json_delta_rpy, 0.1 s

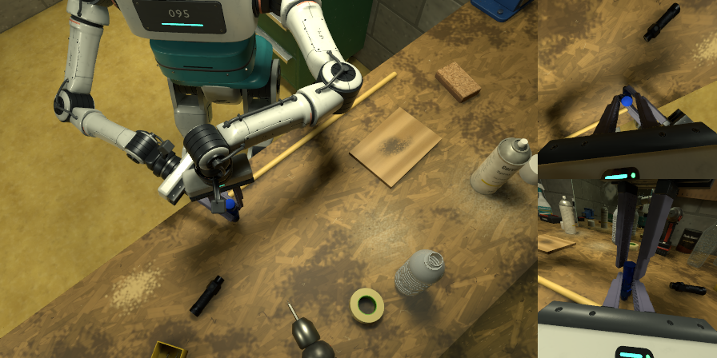R 532 152 57, 42 86 -29, 90 -44 0, 21. L 531 149 94, 0 0 -100, 42 -91 0, 36. Camera 856 328 934, -42 -10 -90, -11 99 -6

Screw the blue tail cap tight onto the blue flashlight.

{"right": {"grip": 0.00}, "left": {"rotation": {"roll": 0.0, "pitch": 0.0, "yaw": 11.8}}}
